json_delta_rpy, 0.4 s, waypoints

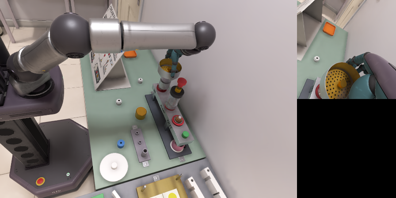R 605 -100 1049, 0 0 -100, 23 97 0, 96, tips 13 -8 124, 22 103 125, 4 102 126, -13 97 122, -28 97 106. Base. Camera 258 -582 1476, 34 56 -75, 93 -31 19

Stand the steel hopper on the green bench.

{"arm": {"position": {"x": -17.4, "y": -5.9, "z": 46.1}, "rotation": {"roll": 0.0, "pitch": -0.1, "yaw": 0.0}, "grip": 0.85, "thumb": {"thumb_x": 3.0, "thumb_y": 52.0, "thumb_z": 0.0}, "index": {"index_x": -3.0, "index_y": -28.0, "index_z": 4.0}, "middle": {"middle_x": 0.0, "middle_y": -18.6, "middle_z": -0.4}, "ring": {"ring_x": 1.0, "ring_y": -6.0, "ring_z": 1.0}}, "base": {"forward": 0.0, "left": -0.2, "turn_left": 0.0}}
